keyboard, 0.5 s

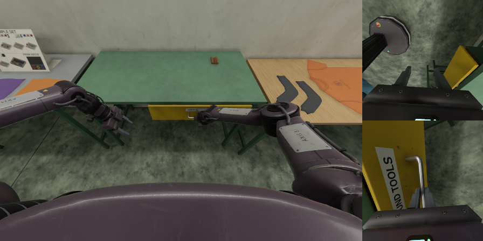R 131 732 514, 0 81 58, 1 58 -81, 12. L -283 556 324, 42 91 0, 0 0 100, 59. Base. Head 0 56. Camera 1497, 0 83 56, 100 0 0

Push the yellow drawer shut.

R> w11 x8
